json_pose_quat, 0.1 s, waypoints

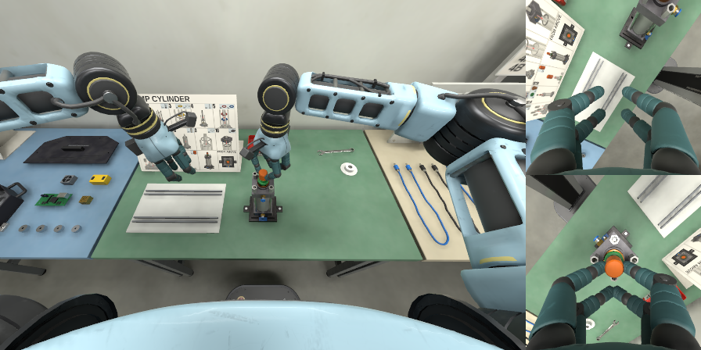R 425 -14 228, -6 6 -100, 70 71 1, 15, tips 19 -15 129, 19 17 131, -19 4 125, -19 -5 125. L 403 202 265, 7 -13 -99, -87 -49 0, 23, tips 18 19 131, 19 -20 131, -19 -19 131, -19 19 131. Base. Head 0 54. Camera 128 1 620, 58 0 -81, 0 -100 0
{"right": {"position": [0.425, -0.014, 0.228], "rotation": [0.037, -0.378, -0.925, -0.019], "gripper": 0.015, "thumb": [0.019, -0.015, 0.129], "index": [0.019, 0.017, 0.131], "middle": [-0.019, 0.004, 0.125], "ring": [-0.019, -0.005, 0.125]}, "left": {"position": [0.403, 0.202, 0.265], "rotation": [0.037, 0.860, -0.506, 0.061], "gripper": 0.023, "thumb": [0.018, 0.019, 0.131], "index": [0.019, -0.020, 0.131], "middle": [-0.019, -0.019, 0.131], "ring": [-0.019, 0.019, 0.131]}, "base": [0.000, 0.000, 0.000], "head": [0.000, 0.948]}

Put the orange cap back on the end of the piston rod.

{"right": {"position": [0.424, -0.015, 0.217], "rotation": [0.038, -0.376, -0.925, -0.019], "gripper": 0.001, "thumb": [0.019, 0.020, 0.106], "index": [0.019, -0.033, 0.087], "middle": [-0.019, -0.030, 0.093], "ring": [-0.019, 0.030, 0.093]}, "left": {"position": [0.402, 0.202, 0.265], "rotation": [0.041, 0.859, -0.505, 0.067], "gripper": 0.024, "ring": [-0.019, 0.018, 0.131]}, "head": [0.001, 0.943]}
